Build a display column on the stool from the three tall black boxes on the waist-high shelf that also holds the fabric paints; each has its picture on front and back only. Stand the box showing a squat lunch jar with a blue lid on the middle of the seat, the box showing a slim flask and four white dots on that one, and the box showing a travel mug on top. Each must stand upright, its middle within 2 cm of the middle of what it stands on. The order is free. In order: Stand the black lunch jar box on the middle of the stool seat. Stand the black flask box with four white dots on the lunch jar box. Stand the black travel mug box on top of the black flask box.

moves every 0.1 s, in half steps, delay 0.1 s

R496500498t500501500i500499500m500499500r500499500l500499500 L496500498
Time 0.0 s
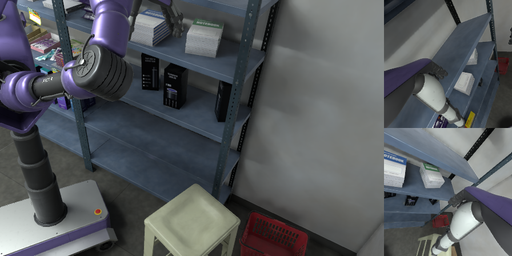C539 R468630556500600500588500547168t526481716i537682718m507683719r478684713l451681680e444604426 L406591652500600500412500452168t526519716i537318718m507317719r478316713l451319680e285561708

R498506502502504506500t500505501i500495501m500495500r500495500l500497502 L496498498
R503520508501512516500t500505501i500493501
R507534514500520524500t500505501m500495500r500495500
R509542519500522528500t500505501i500499500m500499500r500497500l500497502
R509544519500522528500t500507501i500498500m500499500
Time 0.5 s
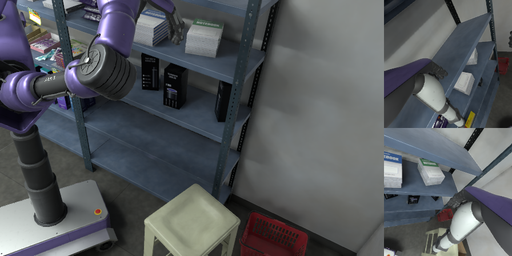C539 R468635559486599501592512537162t526488718i537675720m507677719r478678713l451678682e446605429 L406591652500600500412500452168t526519716i537318718m507317719r478316713l451319680e285561708

R509542517500522528500t500499500i500501500m500498500r500499500
R507542516502524528500t500497500i500501500e527514540
R505544516502524528500i500501500
R507544516500522526500
R507546516500522526500
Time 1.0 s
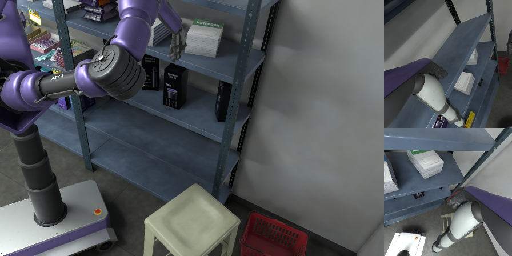C539 R469647564459591508590539517161t526488718i537675720m507675719r478676713l451673684e451608436 L406591652500600500412500452168t526519716i537318718m507317719r478316713l451319680e285561708

R507546516502524526500
R507544514502524526500
R505544512500524528500e524526532
R505544514500524528500
R505546514500524526500
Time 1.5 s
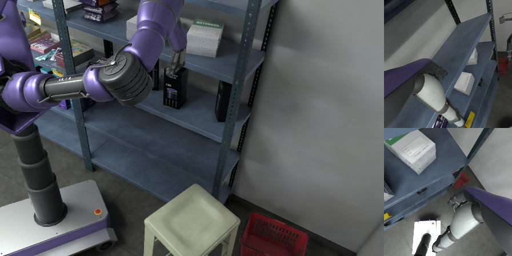C539 R471660570438576520577563497161t526488718i537675720m507675719r478676713l451673684e456615440 L406591652500600500412500452168t526519716i537318718m507317719r478316713l451319680e285561708

R505546514500522526500
R505546514502522526500
R505546514502524528500
R503546512500524528500
R501546512500524528500e520536525
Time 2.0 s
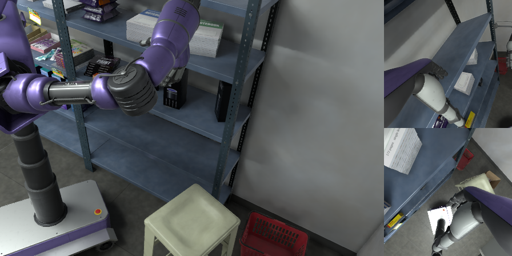C539 R472672575426557536554582482161t526488718i537675720m507675719r478676713l451673684e461624441 L406591652500600500412500452168t526519716i537318718m507317719r478316713l451319680e285561708

R503546514500524528500e519536523
R501546514500522526500e520540525
R501546514500522526500e520542525
R501546512500524528500e519542523
R501546512500524528500
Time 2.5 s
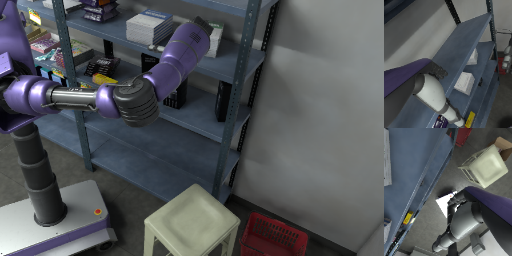C539 R473683581423535553524593473161t526488718i537675720m507675719r478676713l451673684e463634440 L406591652500600500412500452168t526519716i537318718m507317719r478316713l451319680e285561708

R501546514500524528500
R501546514498524528500
R501546516498522528500
R499546516500522528500
R499546516500522528500e513540521
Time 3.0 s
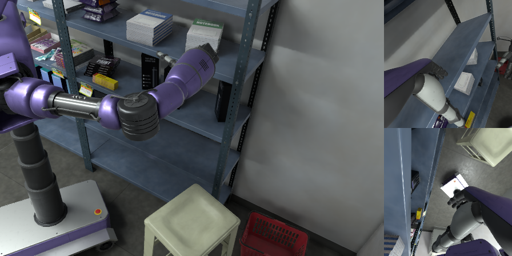C539 R474695587429514569490595471161t526488718i537675720m507675719r478676713l451673684e465646438 L406591652500600500412500452168t526519716i537318718m507317719r478316713l451319680e285562708

R499546516498524528500e513542521
R499544516498524528500e513548521
R497544518498522528500e511546521
R497544518498522528500e513546523
R499542520500522528500e511546523
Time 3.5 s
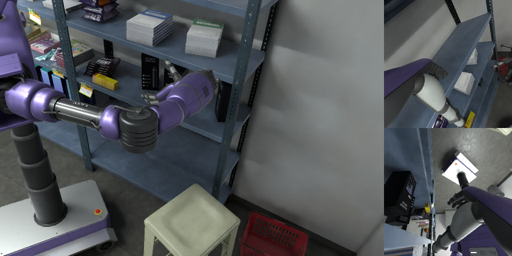C539 R475707593445497584457587475161t526488718i537675720m507675719r478676713l451673684e465657436 L406591652500600500412500452168t526519716i537318718m507317719r478316713l451319680e285561708

R499542520498522528500
R499542520498522530500
R500538524498522530500
R500538526498522528500
R502534528498522528500
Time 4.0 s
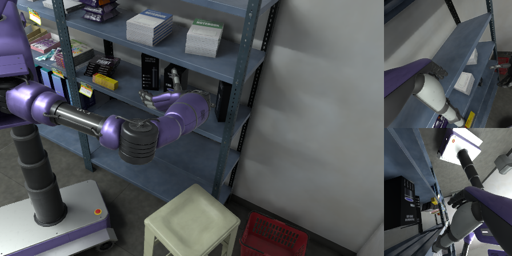C539 R477718601467485593430570487161t526488718i537675720m507675719r478676713l451673684e464668434 L406591652500600500412500452168t526519716i537318718m507317719r478316713l451319680e285562708

R502532530498522528500
R502530532498522528500
R502528536498522530500e508538533
R504526538496522530500
R506526538496522528500
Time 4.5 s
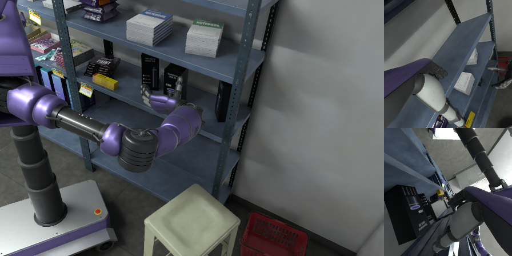C539 R481727611493481598411546503161t526488718i537675720m507675719r478676713l451673684e464678435 L406591652500600500412500452168t526519716i537318718m507317719r478316713l451319680e285561708

R505526540498522528500
R505524542498520528500
R505522544498520528500
R504514532499514520500
R497504514
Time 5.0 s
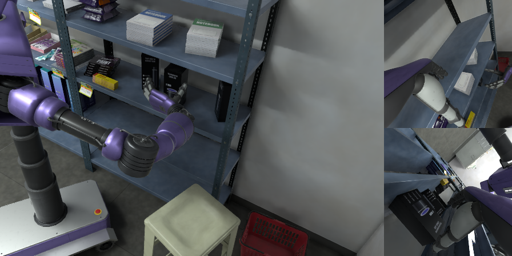C539 R485735623518486597404520520161t526488718i537675720m507675719r478676713l451673684e463688438 L406591652500600500412500452168t526519716i537318718m507317719r478316713l451319680e285561708

hold
R496494498500500498500
R496496500
hold
R499502512500502504500
